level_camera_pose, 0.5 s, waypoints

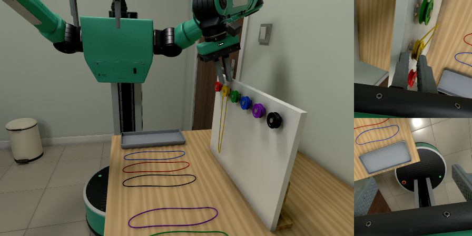R -240 -9 723, 0 100 0, -100 0 -9, 110. L 152 132 672, 33 94 8, -91 34 -21, 12. Camera 1241, 1 37 93, 100 -4 0
R440498431500600500400500491110 L538533418533594508409534479012

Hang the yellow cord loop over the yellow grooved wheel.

L526523415533594508409534479012
